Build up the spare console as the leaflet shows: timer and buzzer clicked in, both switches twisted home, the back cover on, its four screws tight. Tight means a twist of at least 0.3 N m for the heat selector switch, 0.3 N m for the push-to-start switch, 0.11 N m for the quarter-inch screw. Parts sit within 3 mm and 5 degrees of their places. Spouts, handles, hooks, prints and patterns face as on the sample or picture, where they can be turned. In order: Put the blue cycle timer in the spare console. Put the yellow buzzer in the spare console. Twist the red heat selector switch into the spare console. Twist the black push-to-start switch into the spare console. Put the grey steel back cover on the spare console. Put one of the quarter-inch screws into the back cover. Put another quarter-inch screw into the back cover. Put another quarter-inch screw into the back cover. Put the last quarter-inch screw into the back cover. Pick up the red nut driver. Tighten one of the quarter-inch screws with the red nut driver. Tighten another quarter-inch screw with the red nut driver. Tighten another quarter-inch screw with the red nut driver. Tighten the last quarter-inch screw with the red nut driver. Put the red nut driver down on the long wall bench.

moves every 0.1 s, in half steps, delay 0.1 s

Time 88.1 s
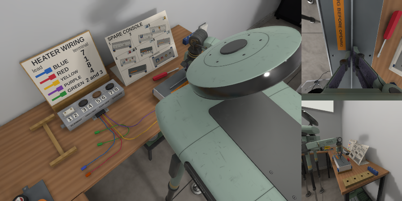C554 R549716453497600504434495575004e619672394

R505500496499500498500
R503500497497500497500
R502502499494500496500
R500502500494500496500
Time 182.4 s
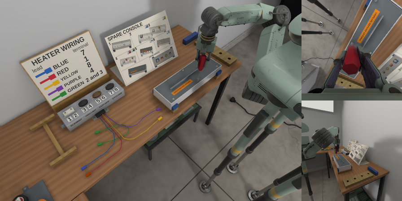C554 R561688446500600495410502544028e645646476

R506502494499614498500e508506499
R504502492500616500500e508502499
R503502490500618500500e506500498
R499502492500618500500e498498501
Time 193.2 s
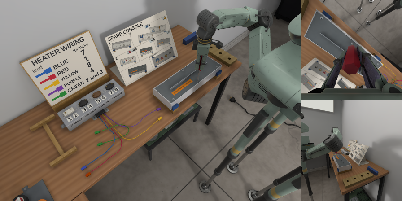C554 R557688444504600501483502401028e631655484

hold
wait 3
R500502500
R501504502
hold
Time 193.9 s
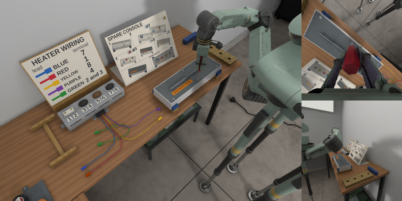C554 R557689444504600501483502401028e631655484

hold
R501504502502526499500
R501504504502556499500
R503504508502582499500e536452471
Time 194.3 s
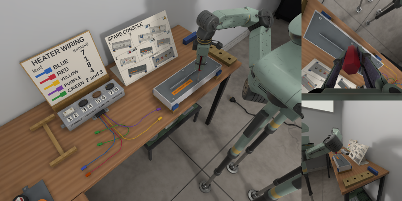C554 R557689444504600501476502403028e632654483

R505504509500596500500e540452467
R506504506500606500500e531472479
R506504506502606499500e519496494
R506504504501606497500e515506499
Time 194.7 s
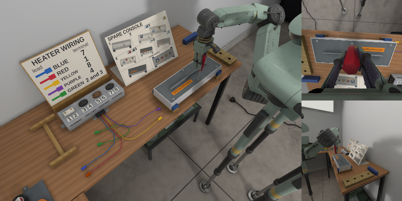C554 R558689446504600498422501438028e639646478

R508504504500604500500e517502494
R509504501500600500500e520502495
R508504499502592499500e516506499
R506504500502578499500e512504498
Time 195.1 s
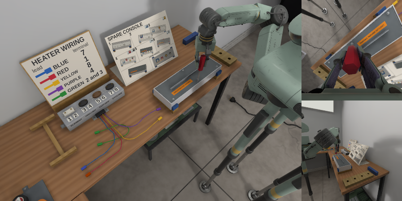C554 R560689446501600496400502507028e642647477

R504504501500564500500
R504504499500560500500e509502497
R504504499502560499500e506504500
R504504499500558500500e503510503
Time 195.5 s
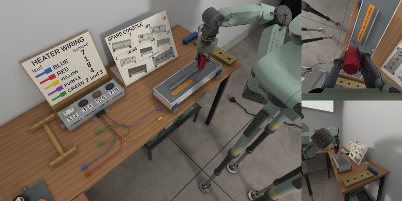C554 R561689446499600495417502555028e645647476

R504504499500558500500
R503504497500558500500e507498496
R501504497500558500500e504502499
R499500503500482500500e500498500
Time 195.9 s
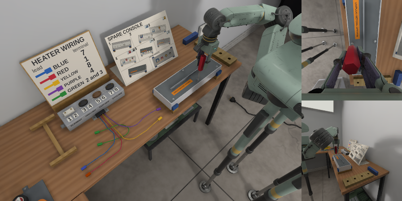C554 R562689445498600496445502583028e647647476

hold
hold
hold
R500500500
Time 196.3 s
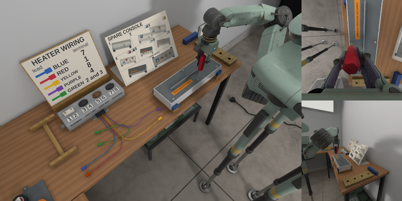C554 R561689445498600495438502579028e646647476

R500492500
R500480500
R497476499502496499500
R494484494502484499500
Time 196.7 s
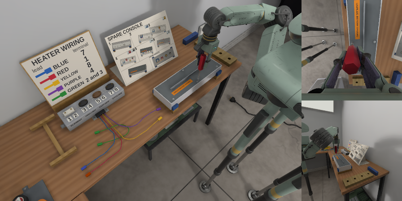C554 R561687445498600496439502579028e646646476

R484496484503462501500
R470500474503434501500
R461502467503412501500
R455502462503400501500
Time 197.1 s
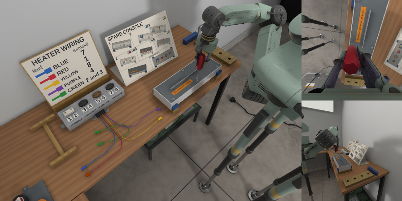C554 R558685442498600497419500559028e639648479

R455500461503398501500
R454498459504396501500e403518514
R455500461504396501500e422498499
R457500462502398499500e420502496
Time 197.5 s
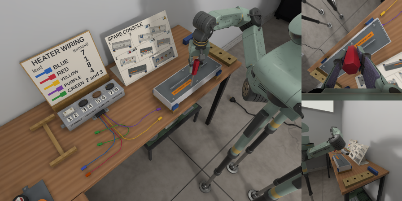C554 R548685434500600499401500488028e618654485

R457500462502398499500e427496491
R455500461502398499500e426498487
R455500461502398499500e433492483
R455500461501396497500e428500482
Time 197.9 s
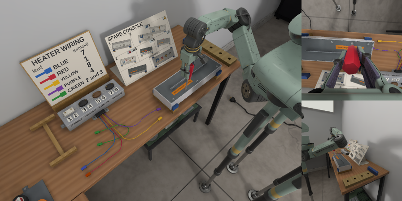C554 R539685426501600501436501423028e601653483

R455500462501398497500e433496478
R455500461501396497500e433500476
R457500462501400497500e429514478
R457502462499400496500e422530476
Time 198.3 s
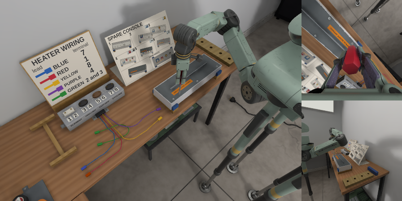C554 R529685417502600503506503400028e587653478

R466504469499420496500
R484506484499458498500
R497506497
R501506502e509490501
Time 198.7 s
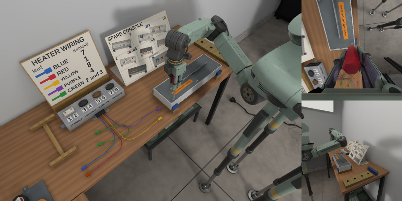C554 R522686411503600504558501418028e574658474

R500508500e513482500
R500510500e515482501
R500510500e511488501
hold
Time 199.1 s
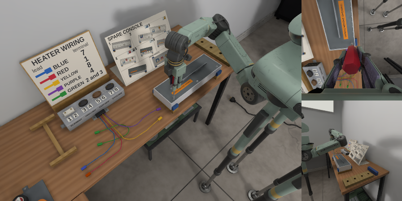C554 R522688411503600504558502418028e576655474

hold
R499502503500530500500
R498500505500564500500
R498500507500594500500
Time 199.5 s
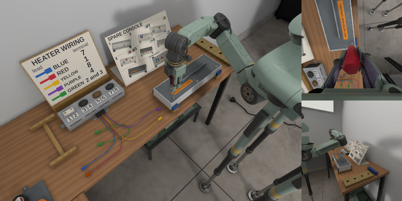C554 R522688411503600504551502414028e577654474

R499500509500608500500
R501500508500614500500e527472497
R503500508502618499500e518492504
R504500507502616499500e515500507
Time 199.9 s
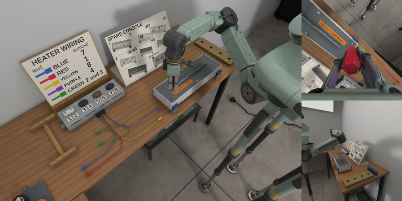C554 R522688413505600500478501403028e583647474

R506500506500616500500e516504509
R506500506500618500500e515508512
R508500504500620500500e518504509
R510500503499620498500e522498507
